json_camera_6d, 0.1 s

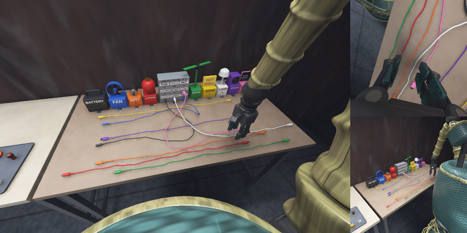R 294 70 664, 4 70 71, -32 -67 67, 46. Base. Head -13 44. Camera 590, 0 -71 -70
{"arm": {"position": [0.294, 0.070, 0.664], "rotation": [-0.946, 0.255, -0.199, -0.321, -0.667, 0.672], "gripper": 0.046}, "base": [0.000, 0.000, 0.000], "head": [-0.221, 0.775]}

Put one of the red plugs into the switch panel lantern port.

{"arm": {"position": [0.318, 0.090, 0.653], "rotation": [-0.975, 0.180, -0.132, -0.221, -0.683, 0.697], "gripper": 0.046}, "base": [0.000, 0.000, 0.000], "head": [-0.221, 0.775]}
